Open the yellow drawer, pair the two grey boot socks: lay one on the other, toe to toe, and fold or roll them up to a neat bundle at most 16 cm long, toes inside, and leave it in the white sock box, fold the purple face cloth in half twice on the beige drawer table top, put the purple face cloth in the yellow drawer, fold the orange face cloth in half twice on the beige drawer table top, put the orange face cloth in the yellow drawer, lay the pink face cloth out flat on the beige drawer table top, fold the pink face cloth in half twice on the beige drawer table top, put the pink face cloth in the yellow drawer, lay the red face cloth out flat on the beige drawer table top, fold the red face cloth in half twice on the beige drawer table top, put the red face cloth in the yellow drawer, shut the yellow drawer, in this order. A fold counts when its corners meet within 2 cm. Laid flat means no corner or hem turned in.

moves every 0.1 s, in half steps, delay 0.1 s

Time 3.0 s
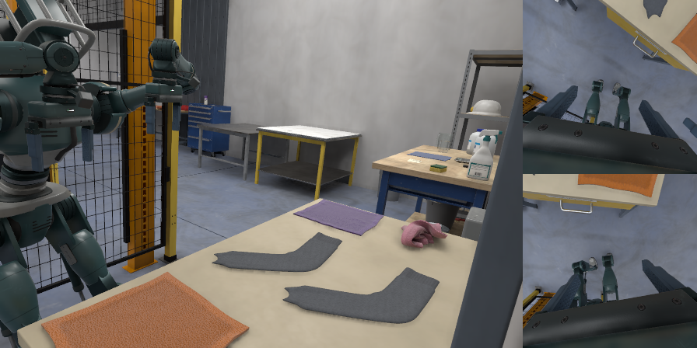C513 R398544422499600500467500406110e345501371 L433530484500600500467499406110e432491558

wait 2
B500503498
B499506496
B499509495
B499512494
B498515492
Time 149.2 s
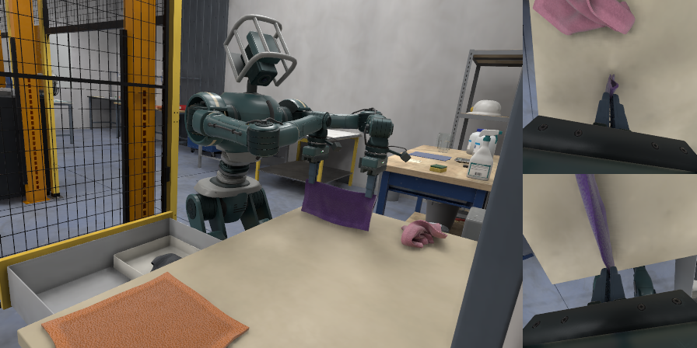C513 R552571530500600500439500421004e505527473 L593570499500600500439500421004e610515572

hold
hold
hold
hold
hold
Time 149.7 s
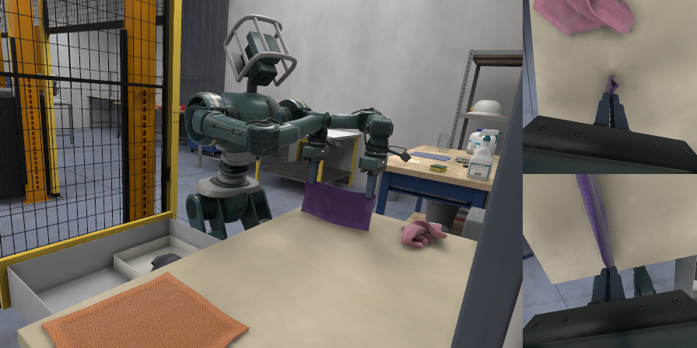C513 R552571530500600500439500421004e505527473 L593570499500600500439500421004e610515572

hold
hold
hold
hold
hold
R495504496 L497502495
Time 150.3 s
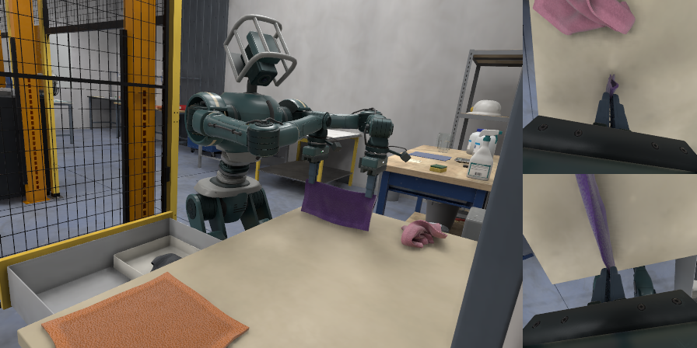C513 R552571530500600500439500421004e505527473 L593570499500600500439500421004e610515572

R491506489 L492506488
R485508481 L486510480
R481510476 L483512474
R480512474 L480512472
R480514474 L480512472
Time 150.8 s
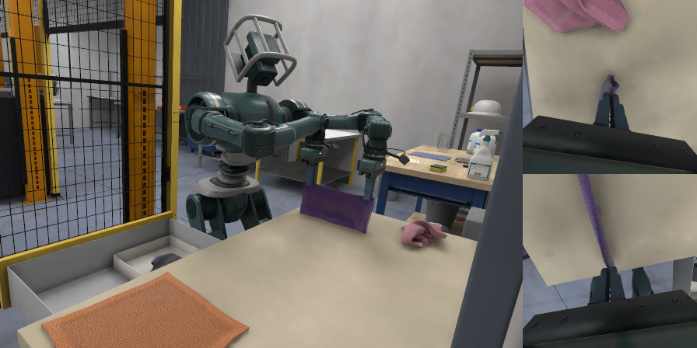C513 R550572526500600500439500421004e501528470 L590572495500600501439500421004e608516568

R480514474 L480512472
R480514474 L478512473
R478512473 L480512474
R478512473 L481514473
R480514474 L481514473
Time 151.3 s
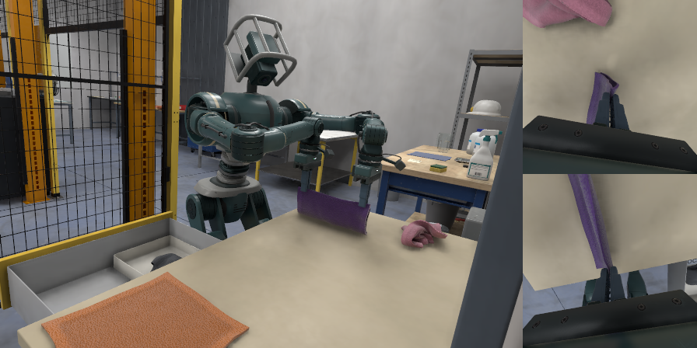C513 R544576519500600500439500421004e493531465 L585576488500600500439500421004e604518561

R480514474 L480514474
R478514473500500500500 L480512474
R478514473 L481512473
R481516476 L481516473
R482518478 L481520476
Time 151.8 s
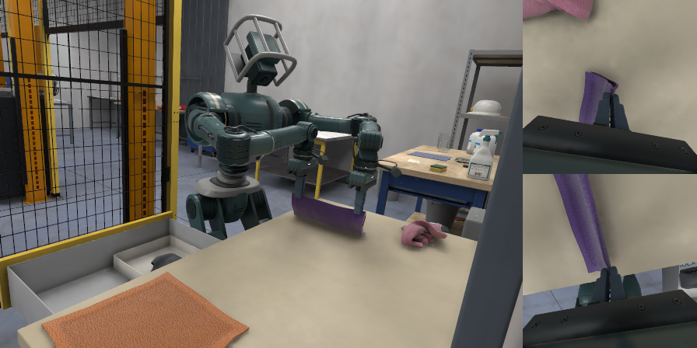C513 R539580512500600500439500421004e485533460 L579579481500600501439500421004e598520554

R482520478 L483522477
R483522477 L483520477
R483522477 L483522477
R481522476 L483522477
R482522478 L483522477
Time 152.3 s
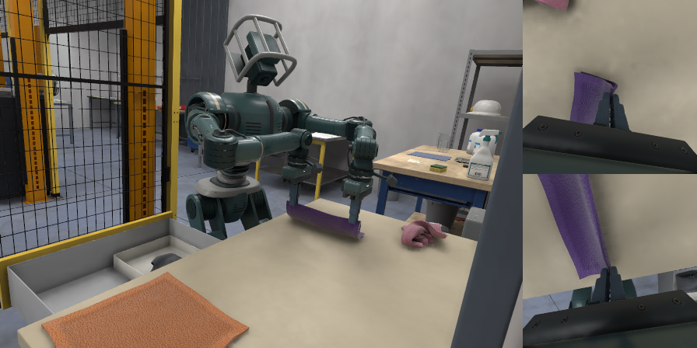C513 R534585506500600500439500421004e477535457 L574585474500600501439500421004e592523547

R482522478 L483520477
R483520477 L484522478
R483522477 L484522478
R482522478 L483522477
R482522478 L483522477
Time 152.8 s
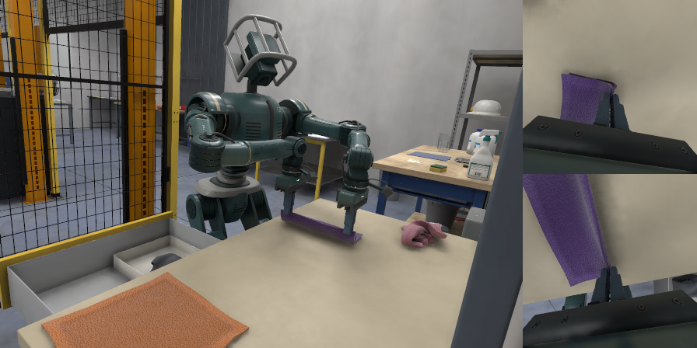C513 R529591500500600500439500421004e468537456 L570591469500600501439500421004e585527542

R484522478 L483524477
R484524478 L484522478
R486520482 L489518482
R489512488 L492514488
R495506493 L495506493
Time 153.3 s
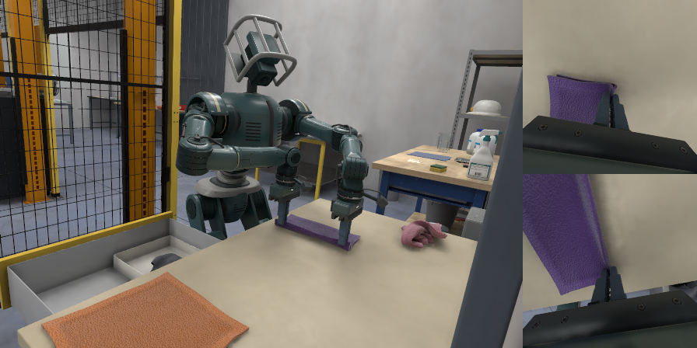C513 R525597494500600500439500421004e460539455 L565597463500600501439500421004e575531536

hold
hold
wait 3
L501502498
hold
hold
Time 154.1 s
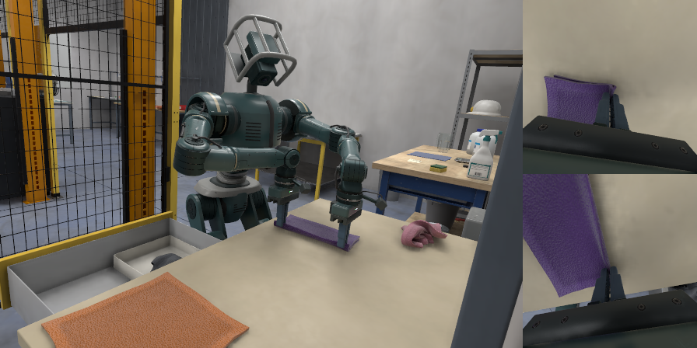C513 R524598493500600500439500421004e460539455 L565597462500600500439500421004e575531536

L501500498
hold
R498500499500500500514 L501500498500502500514
R497500497 L498500496
R494498495 L494498495499500502500
R491498492 L490498494
R491498489 L489498491
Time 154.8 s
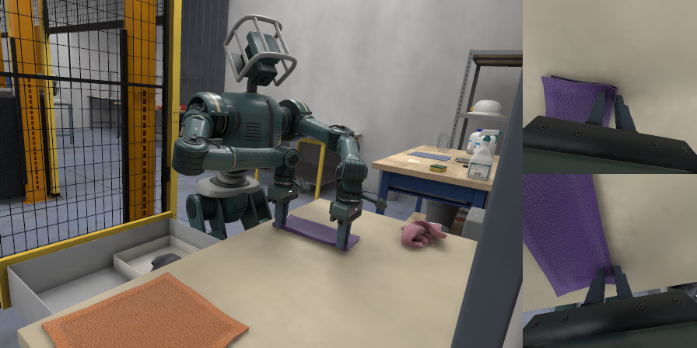C513 R523598493500600500439500421018e459539455 L564597461499600500439500421018e574531535

R489498488 L486498488
R486498488 L486498488
R486500488 L486500488
R488498489 L488498489
R491494495 L491494495
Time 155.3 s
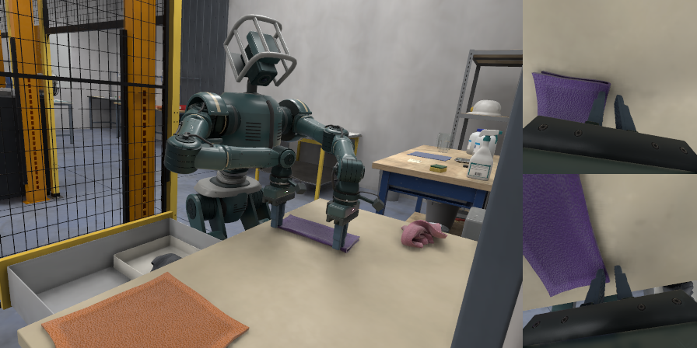C513 R520597490500600500439500421018e454538454 L561597458499600500439500421018e568531533

R496488499 L497488500
R499484502 L499484502
R500482503 L499482502
R500484503 L499482502
R499484504 L500484503
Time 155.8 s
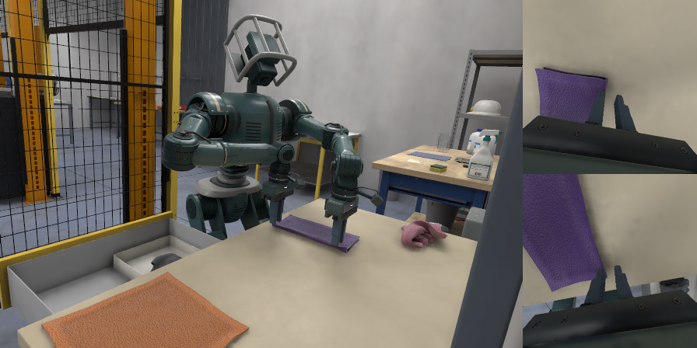C513 R519594489500600500439500421018e453537454 L560593458499600500439500421018e568530533

R497484503 L500484503
R499484502 L499484502
R500486500 L499486502
R500490500 L500490500
hold
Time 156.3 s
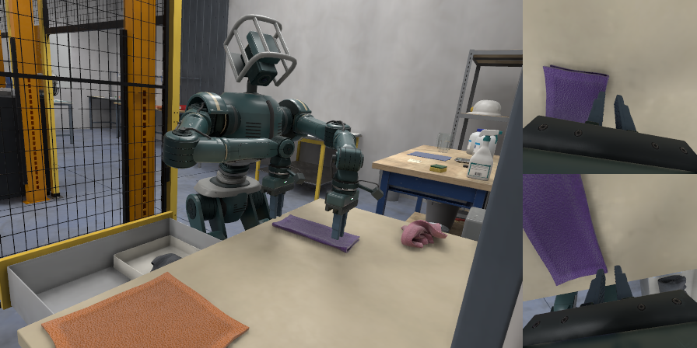C513 R519590490500600500439500421018e453535453 L560589458499600500439499421018e570527533

hold
R500500500
hold
R502500501500500500528 L500498503
R503494500499506502500 L506490508
R506488500499514502500 L517480517
R510482498500524500500 L526468528
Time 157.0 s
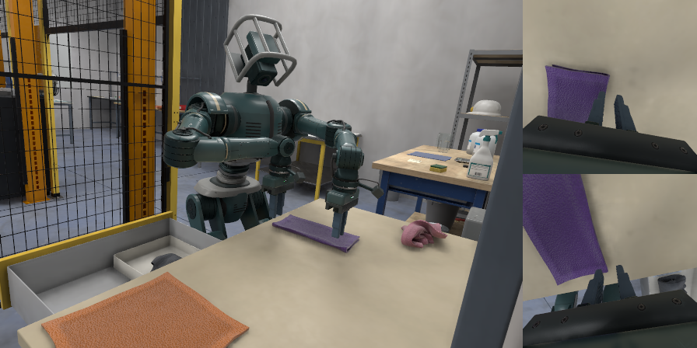C513 R519589490500600500438500422028e454535453 L560588459499600500439500421018e571526534

R515480498500532500500 L534462538501500498500
R521486497500536500500 L540468546
R525494498500536500500 L542478553
R528498498500534500500 L542484555e563480550
R527498500500534500500 L542486555
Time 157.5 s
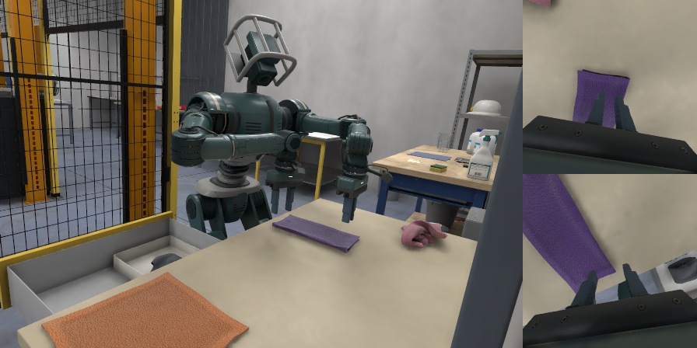C513 R524585489499600500418499443046e458534453 L569580470500600500439500421018e587521543

R525498498500534500500 L542486553
R528498498500534500500 L543486554
R528498498500534500500 L542484555
R528498498500534500500 L542484555
R527498497501536498500 L542484555
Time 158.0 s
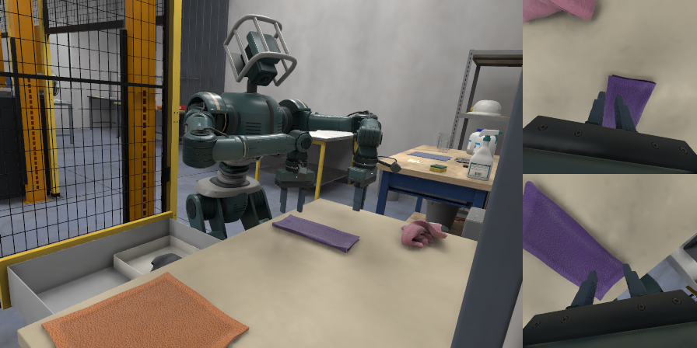C513 R531585489499600500404499471046e465534454 L581576484500600500439500421018e601517557

R527500497500536497500 L540486554
R527502500498534499500 L536490553
R527504500500534500500 L533492550
R527508497500534500500 L530494548
R527508497500534500500 L528496546
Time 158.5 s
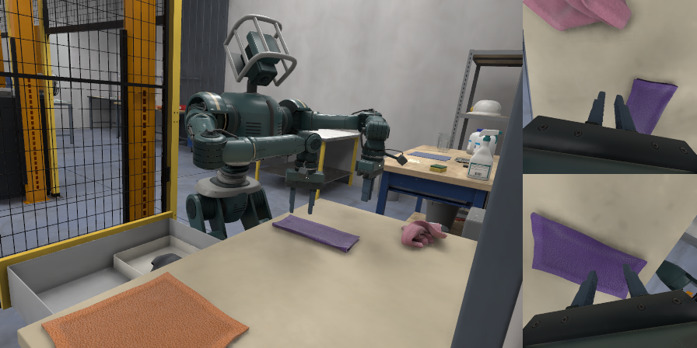C513 R539585488499600500400499507046e473536456 L592572500500600500439500421018e611516575

R525508498500534500500 L527496545
R527508497500534500500 L527496548
R527508497500534500500 L527496548
R527508497500534500500 L528496546
R527508497501534498500 L527496545
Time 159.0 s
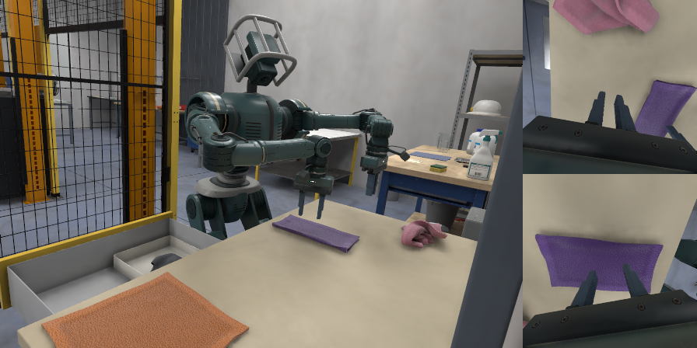C513 R546587488499600500407499536046e478537458 L599571512500600500439500421018e615516585

R525508498500534497500 L527496545
R521508500498528499500 L522496538
R514506499500520500500 L516496527
R507502498500510500500 L507498514
hold
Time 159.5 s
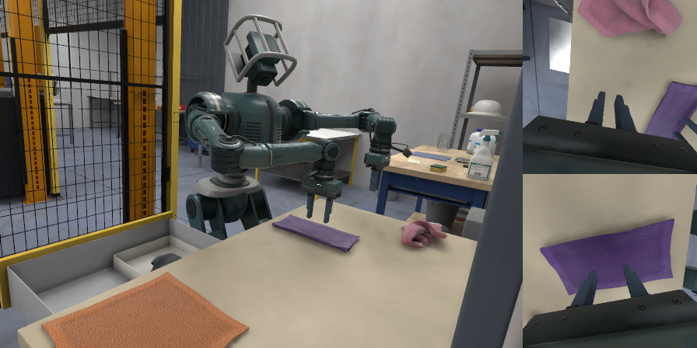C513 R552589487499600500420499560046e482538460 L605570522500600500439500421018e617516597

hold
R500500500
R500502500
R500506500
R500514500
R498522499
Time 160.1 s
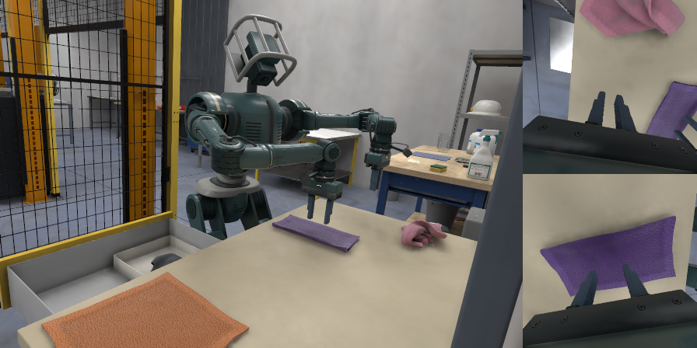C513 R552591487500600500421500561046e482539460 L605570523500600500439501421018e617516597

R498526499
R497528500
R497528500
R498524499
R498518499
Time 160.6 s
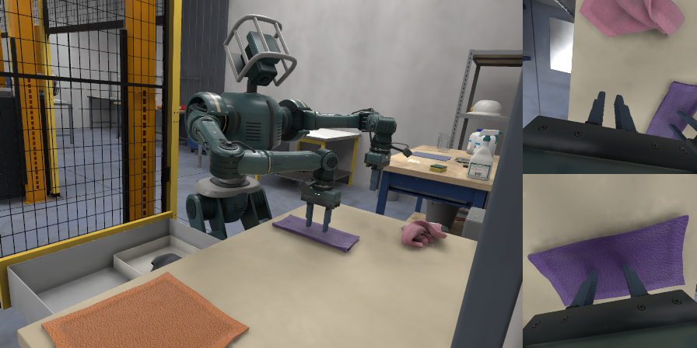C513 R552597487500600500420500561046e481542461 L605570522500600500439501421018e617516597

hold
hold
hold
R500502500
R500506500
R500510500
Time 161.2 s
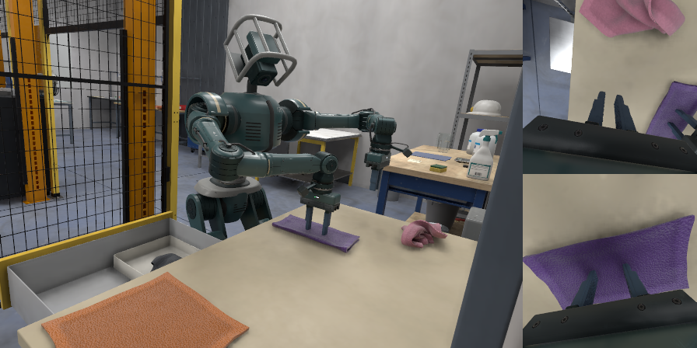C513 R551599487500600500420500561046e481543461 L605570523500600500439501421018e617516597

R500510500
R500510500
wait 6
R500506500
hold
hold
R500508500500500500490
R500508500500500500490
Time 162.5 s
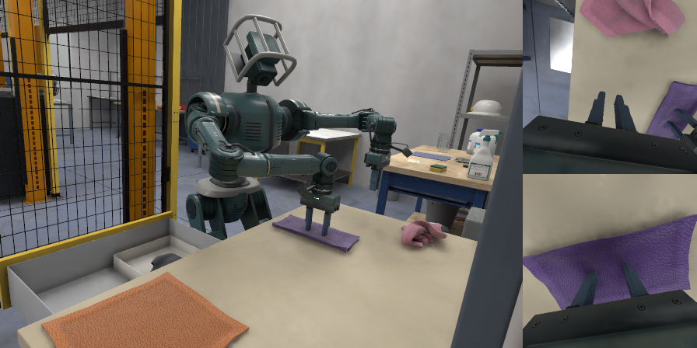C513 R552599487500600500420500561046e481543461 L605570523500600500439501421018e617516597

R500508500500500500490
R498508499500500500490
R498508499500500500490
R497508500500500500490
R499508502500500500490
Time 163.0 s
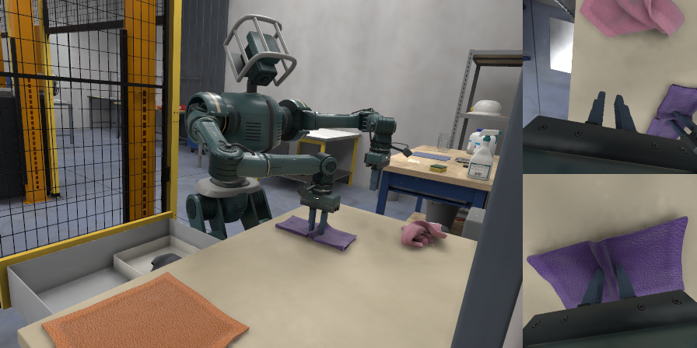C513 R552599487500600500420500560020e481543461 L605570523500600500439501421018e617516597

R500508500500502500491
R500508500502500501493
R498510499502500501494
R497510500500500500495
R497508500499500502495
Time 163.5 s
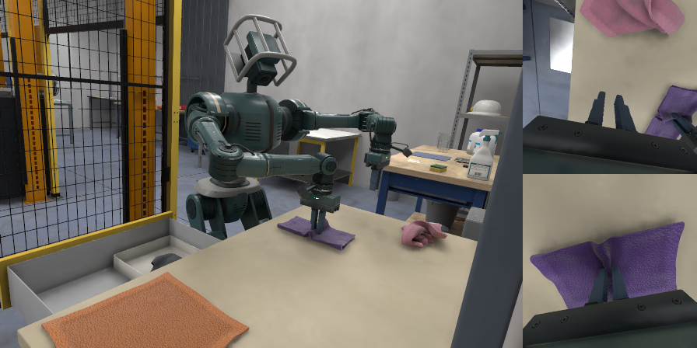C513 R552600487500600500420500561009e481543461 L605570523500600500439501421018e617516597

R498508499499500502495
R498510499502500501495
hold
R497508500
R497508500499502502500
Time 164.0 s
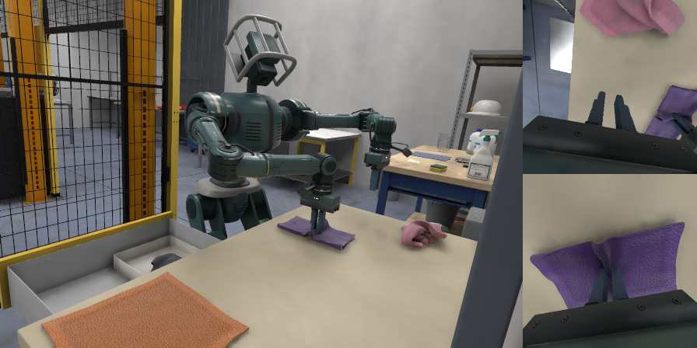C513 R552600487501600501420500560009e481543461 L605570523500600500439501421018e617516597

hold
hold
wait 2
R500510500
hold
hold
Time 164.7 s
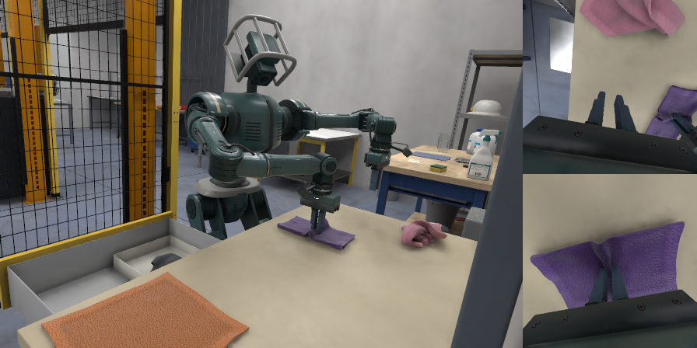C513 R552600487500600500421500561009e481543461 L605570523500600500439501421018e617516597

R498494499
R498486499
R497472500
R499458502
R500450500
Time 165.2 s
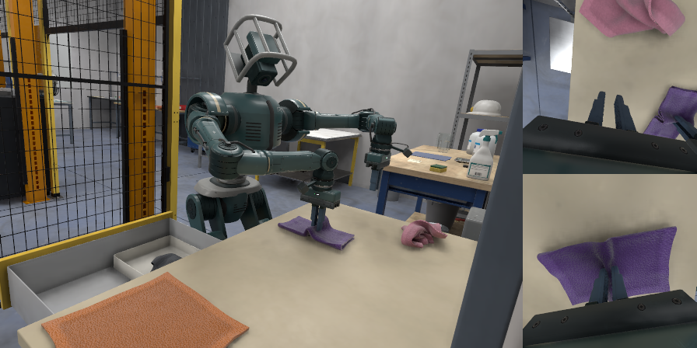C513 R551594487500600500421500561008e481541460 L605570522500600501439501421018e617516597

R500448500
R497450500500498500500
R498450499
R498450499500496500500
R498450499500496500500
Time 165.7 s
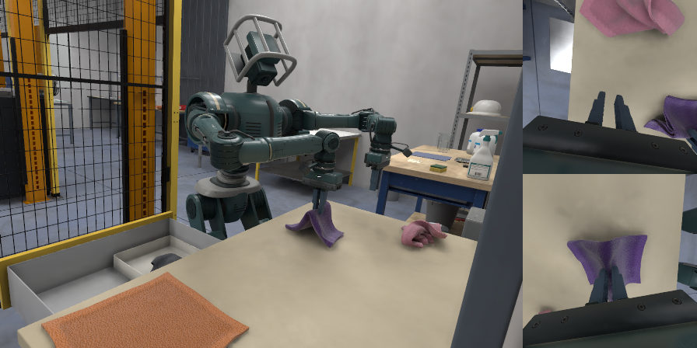C513 R551580487500600500420500560008e482534459 L605570522500600500439501421018e617516597

R498456499502492501500
R498464499502488501500
R498474499499480502500
R497484497499472502500
R497488497500468500500
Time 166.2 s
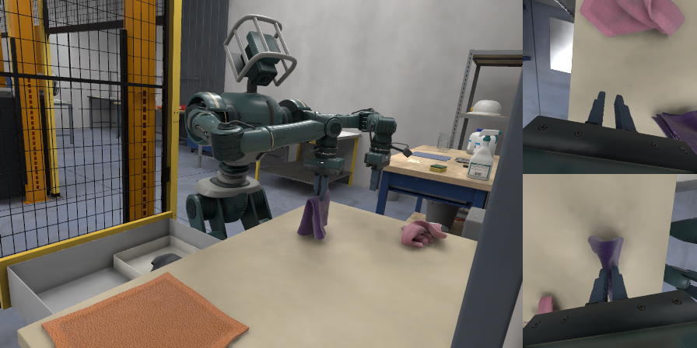C513 R551572486500600500413500549008e482530459 L605570522500600500439501421018e617516597

R497490497500468500500
R497490497500468500500
R497488497500468500500
R497490497500468500500e493484496
R497492497500468500500e491472495
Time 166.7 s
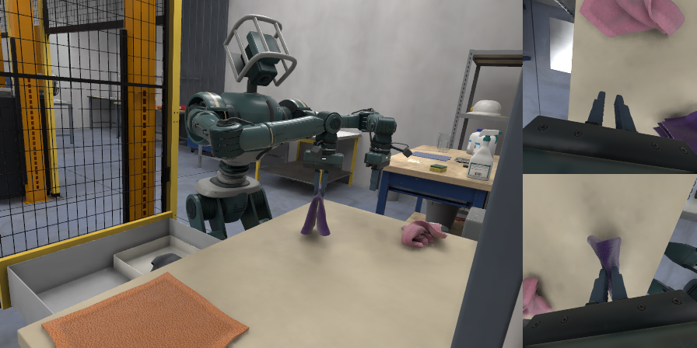C513 R550569486500600500402500522008e481528458 L605570522500600500439501421018e617516597

R497496497500468500500
R496498499500468500500
R496498499500468500500
R497500497500468500500
R498500499500466500500
